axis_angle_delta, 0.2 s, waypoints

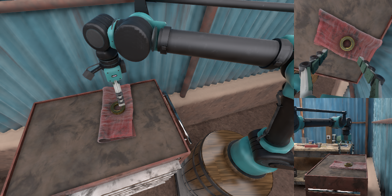R 419 605 131, 0 0 -100, 95 31 0, 96. Camera 62 498 537, 63 -3 -78, -5 -100 0

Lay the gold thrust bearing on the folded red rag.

position: -0.1 -0.2 0.5
